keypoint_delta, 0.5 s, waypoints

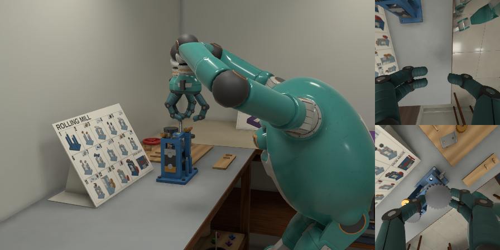R -28 331 1689, 0 100 1, 86 -1 50, 42, tips 0 -29 145, 12 31 147, -12 28 147. L 0 294 1385, 0 100 -1, 90 -1 -43, 34, tips 0 26 130, 12 -25 130, -12 -25 130. Base. Camera 1369, 0 22 98, 100 1 0

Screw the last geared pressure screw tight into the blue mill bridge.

R501500497515501508489501493t500522493i500480494m500485495 L500500500504500498496500502t500500500i500500500m500500500 B500500500
